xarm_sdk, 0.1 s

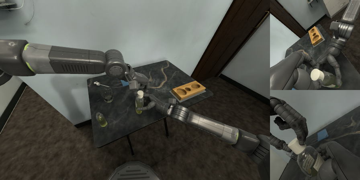R 477 -45 69, 0 95 -32, 100 1 3, 61, tips 16 9 124, 21 84 125, 4 86 125, -13 87 122, -28 81 109. L 476 -51 159, 1 0 -100, -45 90 -1, 24, tips 16 -27 124, 24 -66 125, 5 -66 125, -10 -40 57, -21 -40 51. Base. Head -3 37. Camera 164 -6 512, 69 -4 -72, -5 -100 1
right.set_servo_cartesian([477.4, -45.4, 68.5, 175.3, -71.5, 95.0])
right.set_gripper_position(540)
right.move_thumb(15.9, 8.9, 124.1)
right.move_index(21.0, 84.0, 125.3)
right.move_middle(4.0, 86.0, 125.2)
right.move_ring(-12.7, 86.7, 121.9)
right.move_little(-27.7, 80.5, 109.1)
left.set_servo_cartesian([476.2, -51.2, 159.2, -179.6, 0.5, -153.5])
left.set_gripper_position(214)
left.move_thumb(15.9, -26.5, 124.1)
left.move_index(23.8, -65.6, 125.3)
left.move_middle(5.4, -65.8, 125.2)
left.move_ring(-9.6, -40.3, 57.1)
left.move_little(-21.4, -40.1, 51.5)
base.move(0.0, 0.0, 0.0)
head.move(-2.7, 36.5)

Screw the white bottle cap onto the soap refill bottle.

right.set_servo_cartesian([477.8, -44.9, 68.1, 176.0, -71.5, 94.4])
right.set_gripper_position(408)
right.move_thumb(16.4, 36.1, 120.1)
right.move_index(21.0, 68.4, 123.3)
right.move_middle(4.1, 76.3, 123.6)
right.move_ring(-12.5, 83.2, 121.9)
right.move_little(-27.6, 81.2, 109.1)
left.set_servo_cartesian([476.1, -49.3, 158.6, -180.2, 0.6, -175.1])
left.set_gripper_position(84)
left.move_thumb(18.0, -53.9, 114.3)
left.move_index(21.8, -51.7, 121.1)
left.move_middle(5.4, -51.9, 119.3)
left.move_ring(-10.6, -42.2, 56.2)
left.move_little(-21.4, -41.1, 50.6)
base.move(-0.1, 0.2, 0.0)
